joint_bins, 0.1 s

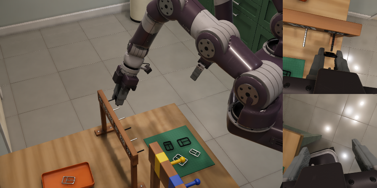R joints 9 30 46 116 -1 -34 -1, 360 -235 127, 37 -5 -93, -13 -99 0, 94. L joints -16 64 -10 98 131 -28 -67, 545 133 168, 23 30 -93, 80 -60 1, 25. Torso joints 841. Base. Camera -24 962 1043, 37 -66 -65, -87 -49 0

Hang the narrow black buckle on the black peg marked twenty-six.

128 128 128 128 128 128 128 255 130 129 128 126 129 128 125 38 128 128 128 128
